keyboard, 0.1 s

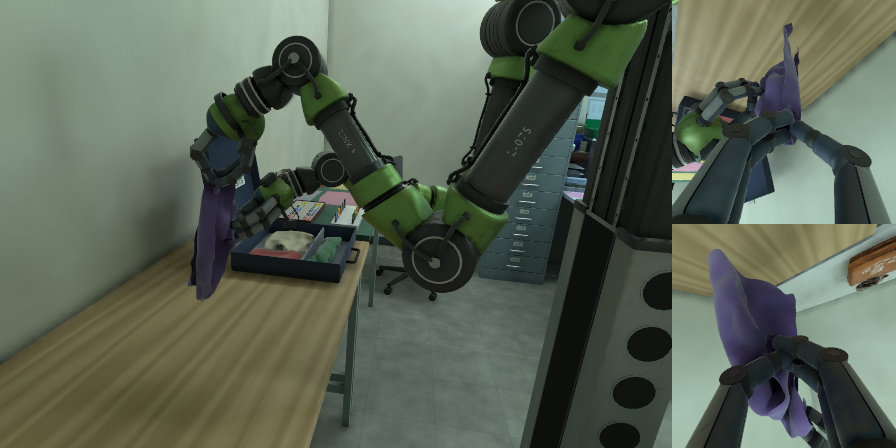R -175 267 759, -51 41 -76, 78 -14 -60, 0, tips 0 5 139, 12 -3 142, -12 -3 142. L -194 158 720, -34 88 32, -90 -21 -38, 0, tips 0 16 143, 12 1 145, -12 2 144. Base. Camera 1356, 1 31 95, 100 -5 0

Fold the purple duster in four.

R> d2 r3 w2 z20 thumb 0 -1 0
